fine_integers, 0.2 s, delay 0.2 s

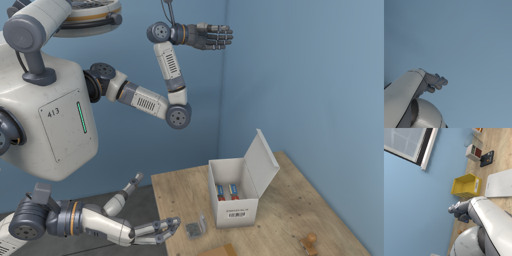R 475 -105 454, 30 95 3, 89 -27 -36, 96, tips 15 -12 123, 21 106 124, 4 106 125, -13 107 122, -28 104 102. L 368 453 629, 95 32 8, 26 -88 40, 96, tips 15 12 123, 21 -106 124, 4 -106 125, -13 -107 122, -28 -104 102. Camera 733 -409 891, -41 72 -56, 87 50 0
47468,-10535,45411,-15016,-7178,-11776,9600,1494,-1201,12307,2112,10562,12425,394,10631,12533,-1255,10666,12164,-2815,10434,10224,36810,45270,62882,19521,7512,22531,9600,1501,1206,12306,2110,-10573,12421,398,-10628,12528,-1253,-10685,12157,-2812,-10442,10219

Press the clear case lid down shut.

47452,-10534,41017,-15021,-7180,-11773,9600,1492,-1200,12307,2113,10562,12425,393,10631,12533,-1256,10666,12164,-2816,10434,10224,36812,45256,58504,19513,7509,22535,9600,1500,1205,12306,2110,-10573,12421,398,-10628,12528,-1253,-10685,12157,-2812,-10442,10219
